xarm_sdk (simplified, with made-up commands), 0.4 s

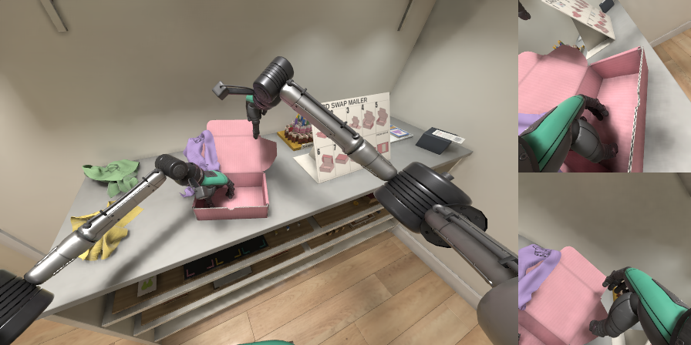R 657 -46 241, 24 2 -97, 97 10 24, 67, tips 15 6 124, 21 88 126, 4 88 125, -13 89 122, -27 90 109. L 551 77 23, 0 1 -100, -61 79 0, 52, tips 15 -13 125, 24 -81 126, 6 -80 126, -9 -40 66, -21 -39 60. Base. Head -6 33. Camera 150 -9 490, 75 -8 -66, -10 -99 1
right.set_servo_cartesian([656.7, -45.7, 241.5, 166.0, 0.4, 95.6])
right.set_gripper_position(594)
right.move_thumb(15.0, 5.8, 124.4)
right.move_index(20.6, 87.6, 125.7)
right.move_middle(4.0, 88.2, 125.1)
right.move_ring(-12.6, 88.7, 121.7)
right.move_little(-27.2, 90.1, 108.9)
left.set_servo_cartesian([551.1, 76.9, 23.1, 179.7, 0.5, -142.4])
left.set_gripper_position(462)
left.move_thumb(15.1, -13.4, 124.7)
left.move_index(23.6, -80.9, 125.9)
left.move_middle(6.4, -80.1, 125.6)
left.move_ring(-9.5, -40.4, 65.9)
left.move_little(-21.2, -39.2, 59.7)
base.move(0.0, 0.0, 0.0)
head.move(-5.8, 33.2)

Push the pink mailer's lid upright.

right.set_servo_cartesian([740.9, -39.2, 221.3, 165.7, 0.4, 95.6])
right.set_gripper_position(593)
right.move_thumb(15.1, 5.6, 124.4)
right.move_index(20.6, 87.7, 125.7)
right.move_middle(4.0, 88.3, 125.1)
right.move_ring(-12.6, 88.6, 121.7)
left.set_servo_cartesian([546.7, 74.8, 22.3, 179.7, 0.5, -126.2])
left.move_thumb(14.8, -13.6, 124.7)
left.move_index(23.7, -81.5, 125.7)
left.move_middle(5.9, -80.5, 126.1)
left.move_ring(-9.5, -40.4, 66.0)
left.move_little(-21.1, -39.3, 59.7)
base.move(0.0, -0.1, 0.0)
head.move(-5.7, 33.2)
